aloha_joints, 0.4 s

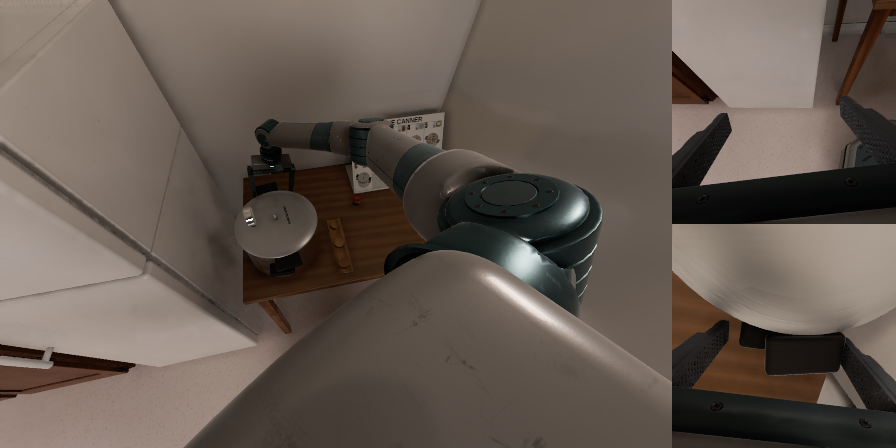R joints 59 34 -73 57 75 -68 49, 734 -324 906, 9 15 -98, 47 86 17, 126. L joints -28 -2 44 130 53 -83 124, 314 375 920, 61 -27 -74, -40 -92 0, 128. Torso joints 920. Base. Head -44 56. Camera 105 -49 1633, 40 -39 -83, -70 -71 0
[-0.489, -0.042, 0.759, 2.274, 0.929, -1.454, 2.169, 1.00, 1.038, 0.597, -1.270, 1.001, 1.317, -1.185, 0.849, 0.98, 0.920, 0.000, 0.000, 0.000, -0.775, 0.974]

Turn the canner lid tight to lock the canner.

[-0.488, -0.042, 0.758, 2.274, 0.926, -1.455, 2.170, 1.00, 0.997, 0.626, -1.223, 1.009, 1.355, -1.121, 0.846, 0.72, 0.920, 0.000, 0.000, -0.001, -0.774, 0.974]
